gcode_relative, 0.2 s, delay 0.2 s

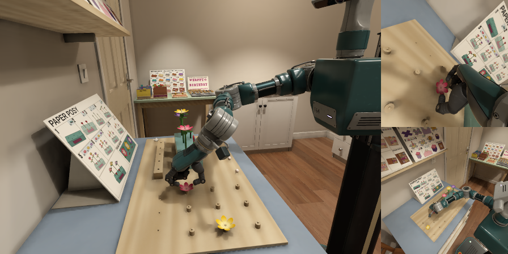R 550 154 31, 1 -14 -99, 99 16 -1, 25, tips 17 19 106, 17 74 108, 6 43 74, -10 40 66, -22 39 60. Base. Camera 490 691 404, 7 -94 -32, -100 -7 -3

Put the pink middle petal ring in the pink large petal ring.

G91 G1 X0.2 Y0.4 Z-2.6 A-0.4 B-0.2 C0.5 S24.4
